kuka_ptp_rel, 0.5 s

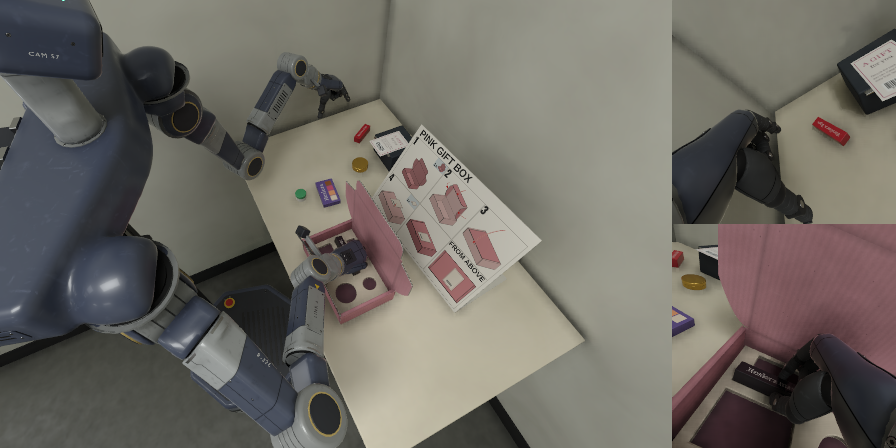R joints 41 62 -123 105 2 -42 99, 424 2 900, 3 36 -93, 95 27 14, 9, tips 15 30 124, 15 63 125, 7 44 63, -10 42 56, -22 41 51. L joints 42 29 3 88 12 -77 -18, 482 521 982, 8 4 -100, -90 -43 -9, 72, tips 15 12 123, 15 -106 124, 6 -44 74, -10 -40 66, -21 -39 60. Torso joints 678. Base. Camera 319 -429 1779, 9 52 -85, 98 -18 -1

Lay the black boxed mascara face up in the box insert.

R: PTP_REL {A1 -0.04, A2 0.01, A3 0.06, A4 -0.06, A5 0.06, A6 0.05, A7 -0.03}
R: GRIP(15.1)
R: SET_thumb({thumb_x -0.6, thumb_y -10.4, thumb_z 1.5})
R: SET_index({index_x -0.6, index_y 9.0, index_z 1.5})
R: SET_middle({middle_x 0.0, middle_y -1.0, middle_z 1.1})
R: SET_little({little_x -0.3, little_y -1.1, little_z 0.1})
L: PTP_REL {A1 0.00, A2 -0.03, A3 0.00, A4 0.08, A5 0.00, A6 -0.04, A7 0.01}
L: GRIP(71.8)
